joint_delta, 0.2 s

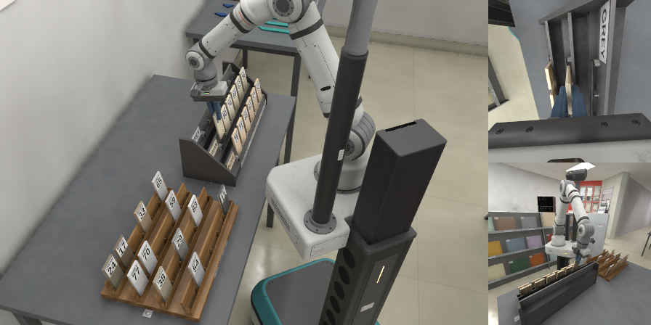R joints -38 26 110 -4 55 77, 421 269 191, -12 -16 -98, 59 78 -20, 6. Torso joints 591. Base. Camera -706 648 1113, 66 -28 -69, -38 -92 1

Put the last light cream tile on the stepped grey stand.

R501518514498468502494 B500500500
